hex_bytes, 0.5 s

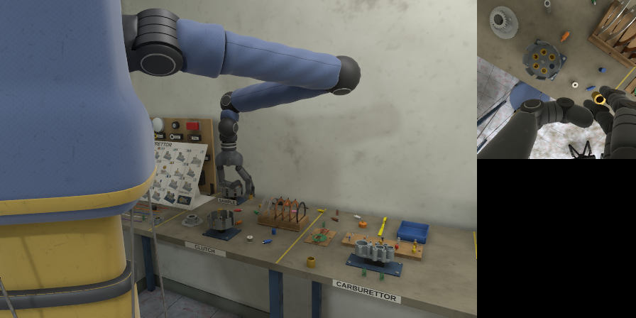R -53 438 1309, -2 100 -2, 100 2 -6, 21, tips 0 32 124, 15 88 177, -15 63 178. Base. Camera 632, -1 22 97, 100 4 0

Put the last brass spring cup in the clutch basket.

95E39E9BA7FF7FC675DB4800800800800800800800800800800800800
